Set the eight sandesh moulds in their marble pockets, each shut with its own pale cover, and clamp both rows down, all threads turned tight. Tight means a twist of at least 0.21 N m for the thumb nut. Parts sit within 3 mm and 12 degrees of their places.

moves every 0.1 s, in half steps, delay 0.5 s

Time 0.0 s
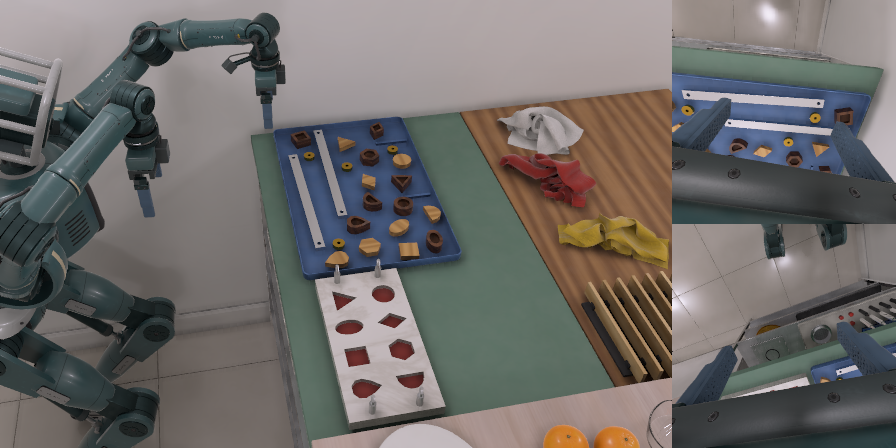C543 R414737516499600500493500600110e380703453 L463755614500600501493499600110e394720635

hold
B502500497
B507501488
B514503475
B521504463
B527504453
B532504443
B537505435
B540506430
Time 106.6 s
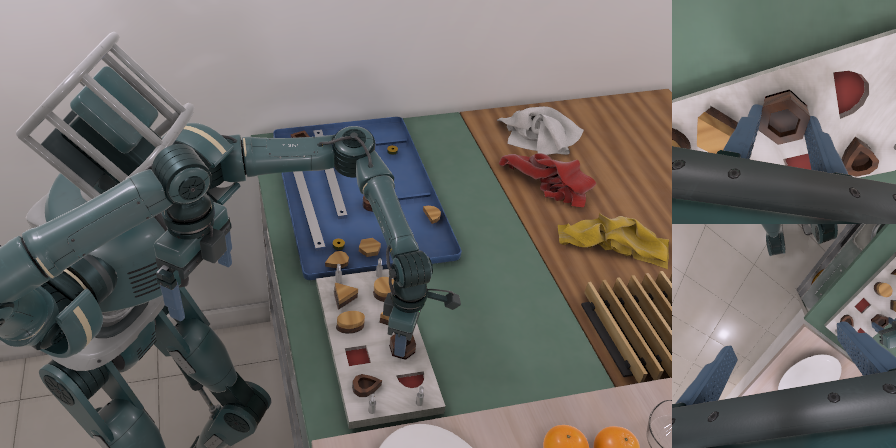C543 R455706427499600500546500589110e392672391 L540803477500600500466500406047e513732545

L500508500
hold
hold
L500504500500500500514
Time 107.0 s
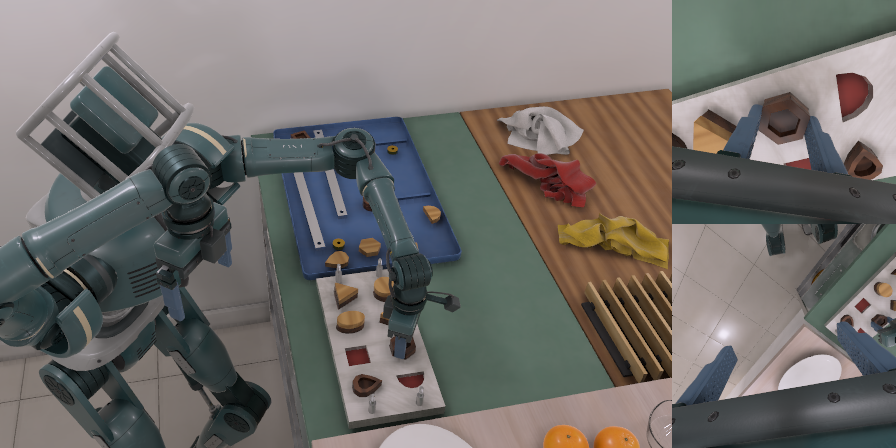C543 R455706427499600500546500589110e392672391 L540805477500600500466500406047e513733545

hold
hold
hold
L499486502
L498464507
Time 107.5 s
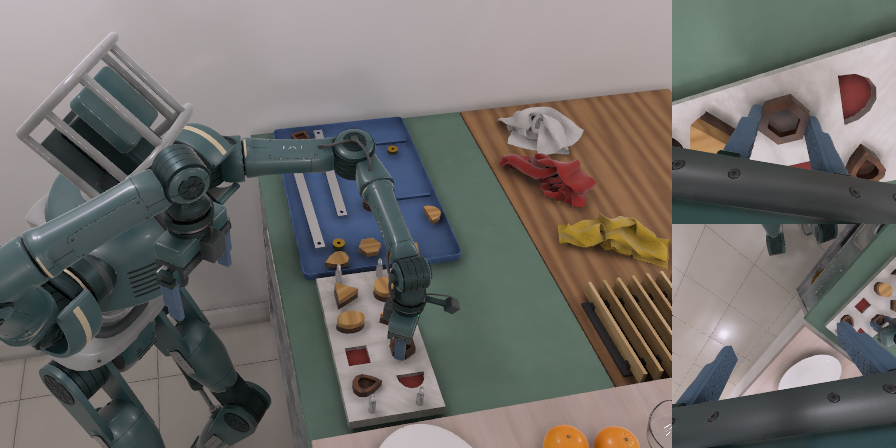C543 R455706427499600500546500589110e392672391 L540806477500600500466500406047e513733545

L496446526500502500500
L491436556500506500500
L485442584500512500500
L481460601500516500500
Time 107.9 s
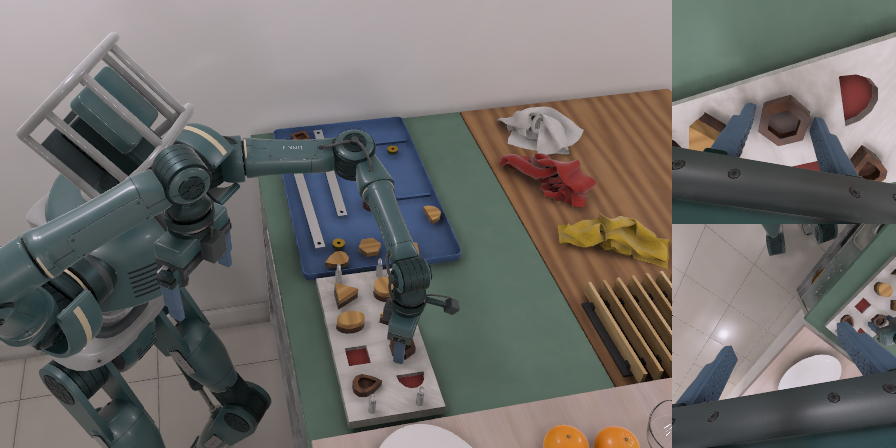C543 R455706427499600500546500589110e392672391 L540806477500600500466500406061e513733545

L480478612500520500500
L480490614500520502500
L480496614500520502500e446502601
L478500614500520502500
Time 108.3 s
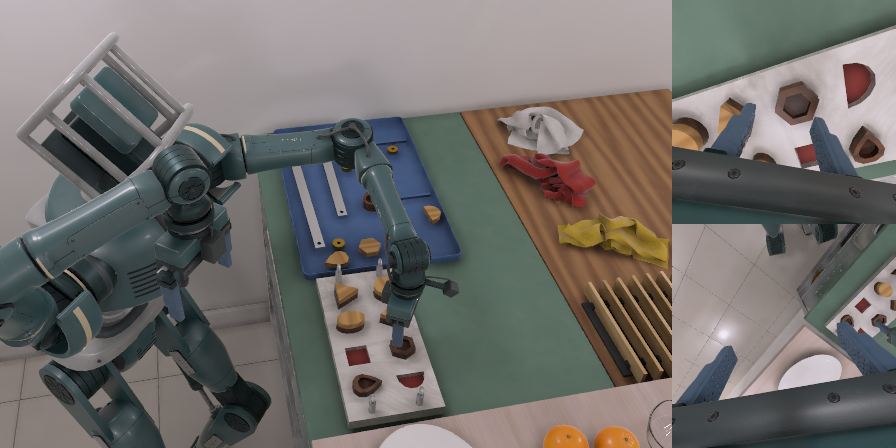C543 R455706426499600500546500589110e392672391 L538794485501600500464500407061e511727557

L479502616500520500500
L478504614502520500500
L480508612502520501500
L479518610500518502500
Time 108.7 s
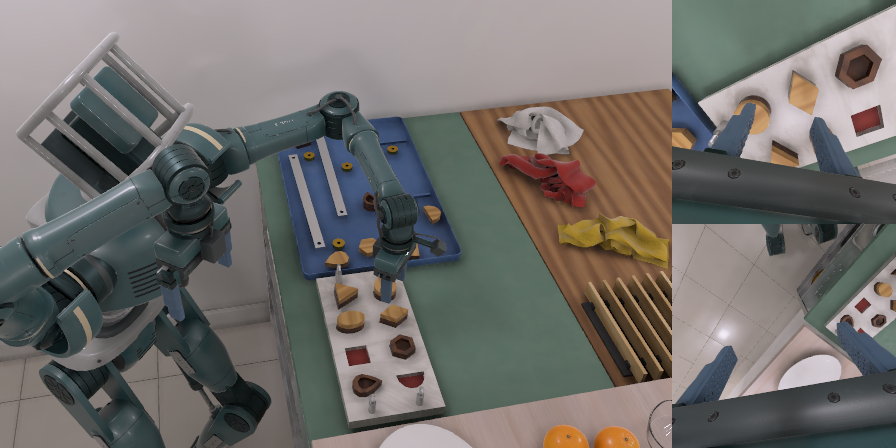C543 R455706427499600500546500589110e392672391 L534790509500600499451500413061e502727580

L483534599500518500500
L486552578500516500500
L491558549502512500500
L497552523502506500500
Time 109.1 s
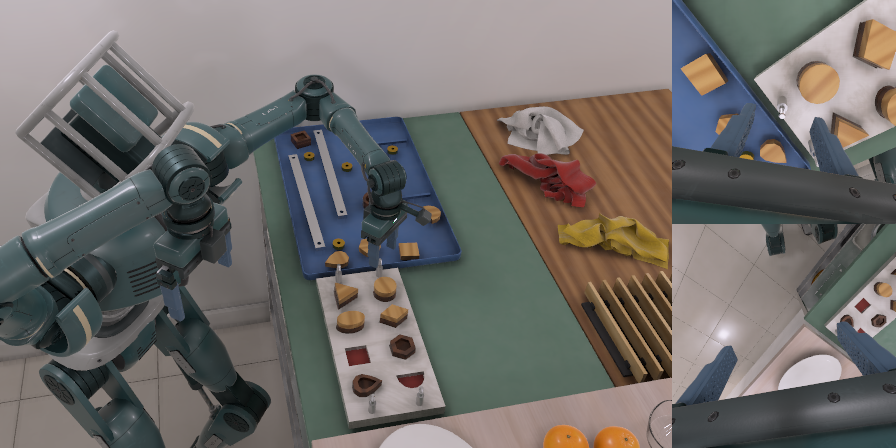C543 R455706427499600500546500589110e392672391 L529790534501600500438500421061e486731598

L499534506
hold
L500502500500500500500
hold
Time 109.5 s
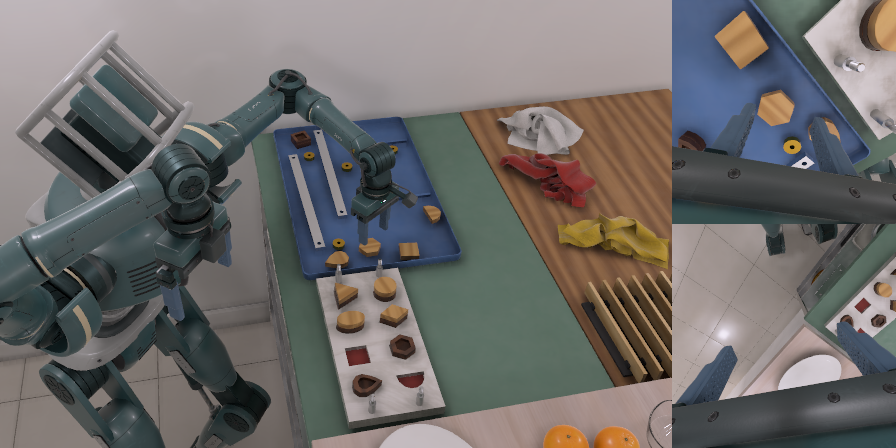C543 R455706427499600500546500589110e392672391 L525799553500600499429500430061e473734607

hold
L498508499
L495516495500500502500
L495520497
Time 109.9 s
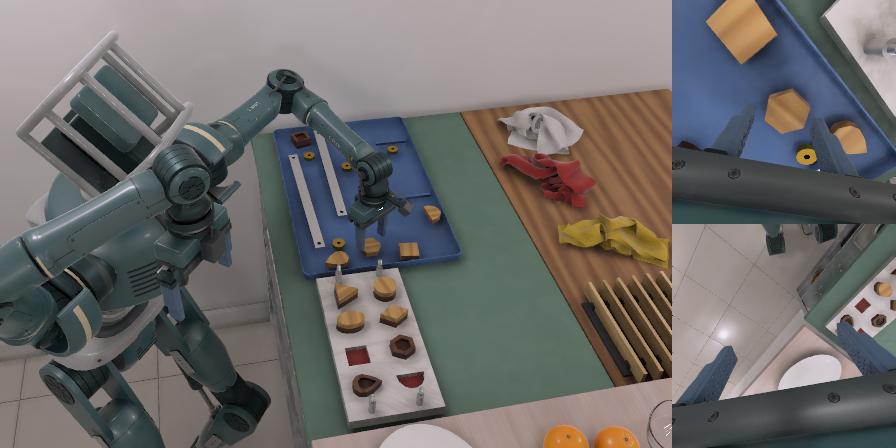C543 R455706427499600500546500589110e392672391 L525805555500600500427500431061e473734607

L500520498
L500518500
L500512500
hold
L500502500
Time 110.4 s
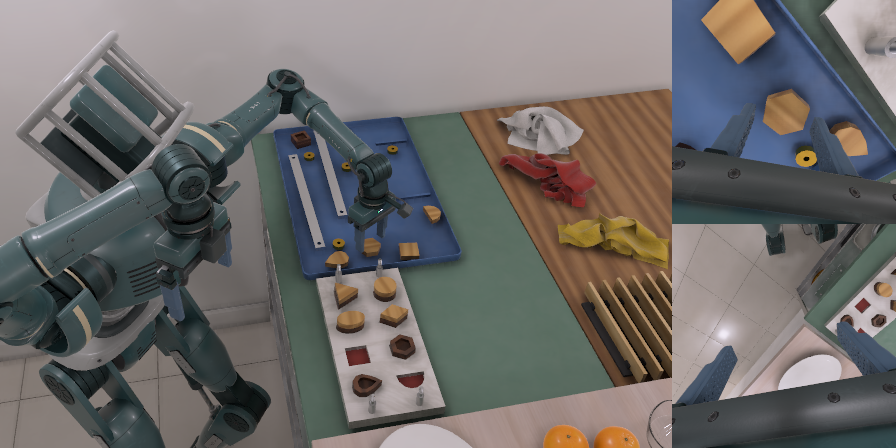C543 R455706427499600500546500589110e392672391 L524807554499600500427500431061e474734606

hold
hold
L500500500500500500476
hold
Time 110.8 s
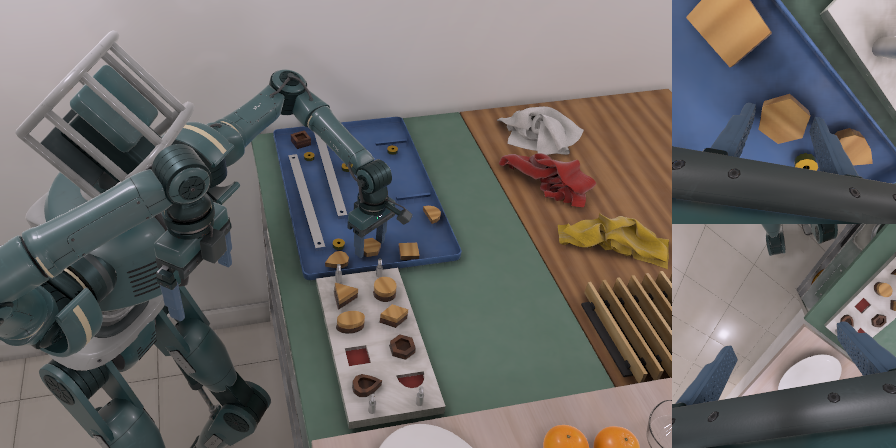C543 R455706427499600500546500589110e392672391 L524810554499600500427500431061e475735606

hold
hold
L500496500
L500476500
L501450496
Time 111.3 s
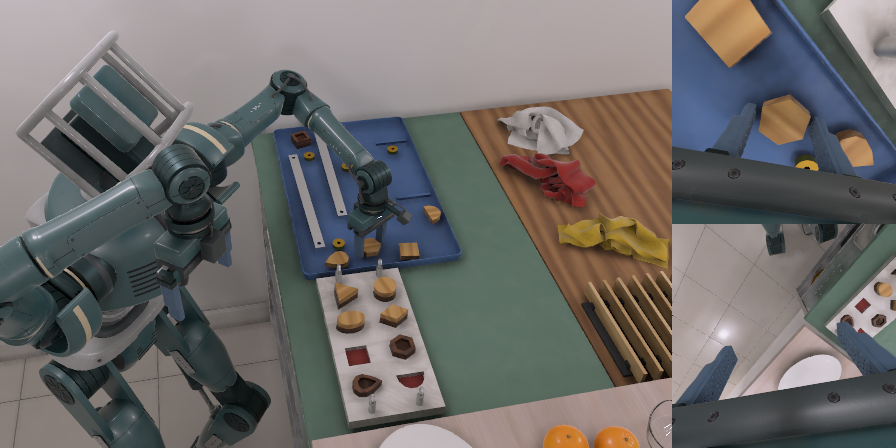C543 R455706427499600500546500589110e392672391 L524810554499600500427500431050e475735606

L505424478500496500500
L508410457500492500500
L512420429500486500500
L517442407500482500500
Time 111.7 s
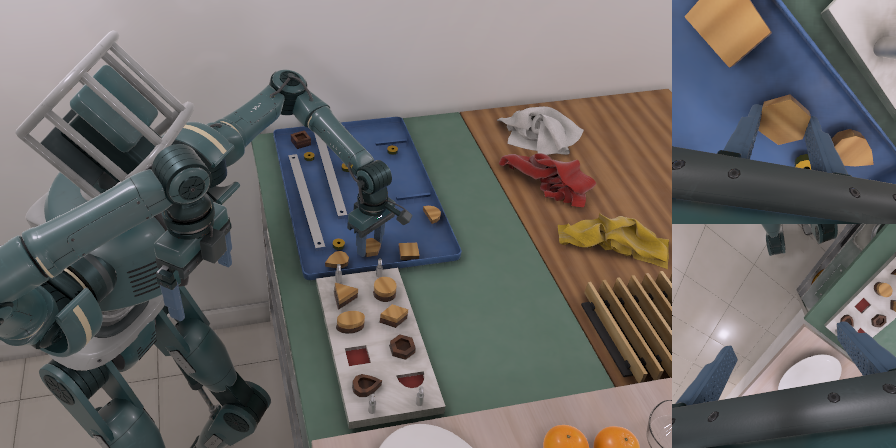C543 R455706427499600500546500589110e392672391 L524810554499600500427500431047e475735606

Re500502500 L523468392500480500500e582472433
L524488385500482500500
L523494383500480498500
L521500384500480500500
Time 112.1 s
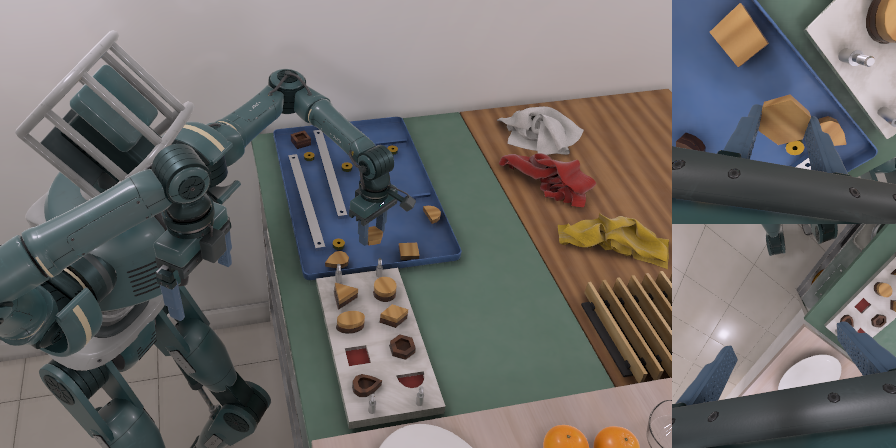C543 R455706427499600500546500589110e392672391 L526793548500600500430500428047e479733603

L523502383500482500500
L523502381500482498500
L521508384500480498500e546490392
L522516386498480499500e535494397
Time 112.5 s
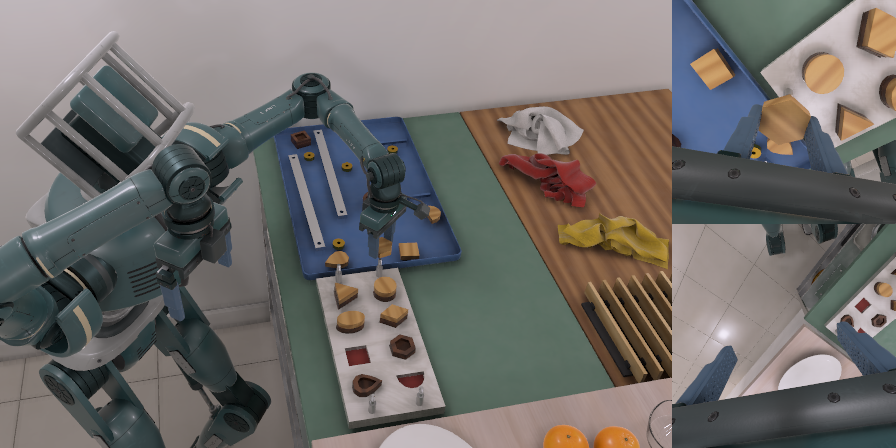C543 R455706427499600500546500589110e392672391 L530787524500600500441500419047e496728587

L519530401498482499500
L516540420500486498500
L511542450500492498500
L507538478500496498500
